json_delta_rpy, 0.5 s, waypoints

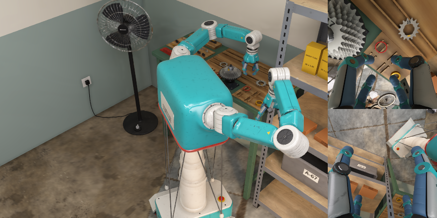R 254 -299 260, 0 0 -100, 0 100 0, 126, tips 0 -73 123, 72 0 123, 0 72 123, -72 0 123. L 442 206 136, 0 0 -100, 94 33 0, 45, tips 0 30 122, 29 0 123, 0 -28 123, -29 0 122. Base. Camera -471 -1231 1263, 20 74 -64, 95 -31 -7

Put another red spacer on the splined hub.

{"right": {"position": {"x": 0.0, "y": 0.5, "z": 0.1}, "index": {"index_x": -0.1, "index_y": 0.0, "index_z": 0.0}, "ring": {"ring_x": 0.1, "ring_y": 0.0, "ring_z": 0.0}}, "left": {"position": {"x": 4.7, "y": -5.9, "z": -92.7}, "rotation": {"roll": -0.1, "pitch": -0.1, "yaw": 2.7}, "grip": 0.38, "thumb": {"thumb_x": 0.0, "thumb_y": 1.0, "thumb_z": 0.2}, "index": {"index_x": 1.7, "index_y": 0.0, "index_z": 0.4}, "middle": {"middle_x": 0.0, "middle_y": -2.8, "middle_z": 0.6}, "ring": {"ring_x": -1.6, "ring_y": 0.0, "ring_z": 0.4}}, "base": {"forward": -0.1, "left": 0.0, "turn_left": 0.0}}
